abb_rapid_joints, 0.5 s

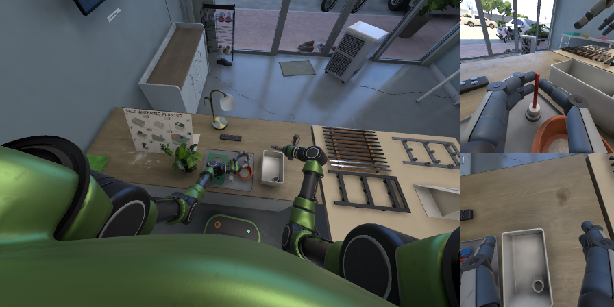R joints 10 1 100 47 -79 66, 589 -220 182, 58 0 -82, 0 -100 0, 126, tips 0 -78 144, 12 77 146, -12 76 145. L joints -7 5 51 97 -70 -30, 548 -7 90, 80 -58 -12, -59 -81 0, 3, tips 0 10 145, 12 -10 147, -12 -11 147. Torso joints 719. Base. Head 11 62. Camera 96 12 955, 46 9 -88, 19 -98 0
T_ROB_R: MoveAbsJ [10.4,0.6,100.5,46.5,-78.9,66.3], vmax, fine, tool0;
T_ROB_R: g_MoveTo 126.1;
T_ROB_R: Set_thumb [0.0,-77.6,144.1];
T_ROB_R: Set_index [11.5,76.5,145.7];
T_ROB_R: Set_middle [-11.5,75.8,145.3];
T_ROB_L: MoveAbsJ [-7.0,4.7,51.5,97.3,-69.8,-29.7], vmax, fine, tool0;
T_ROB_L: g_MoveTo 3.1;
T_ROB_L: Set_thumb [0.0,9.7,145.3];
T_ROB_L: Set_index [11.5,-10.3,146.8];
T_ROB_L: Set_middle [-11.5,-10.7,146.9];
Set_torso [718.7];
Set_base [0.0,0.0,0.0];
Set_head [11.2,62.0];

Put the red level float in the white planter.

T_ROB_R: Set_thumb [0.0,-77.3,144.4];
T_ROB_R: Set_index [11.5,76.9,145.5];
T_ROB_R: Set_middle [-11.5,76.2,145.2];
T_ROB_L: MoveAbsJ [-7.0,1.2,61.3,94.9,-69.1,-22.9], vmax, fine, tool0;
T_ROB_L: g_MoveTo 0.0;
T_ROB_L: Set_thumb [0.0,6.8,144.4];
T_ROB_L: Set_index [11.5,-8.0,145.9];
T_ROB_L: Set_middle [-11.5,-8.3,146.0];
Set_base [0.0,0.1,0.0];
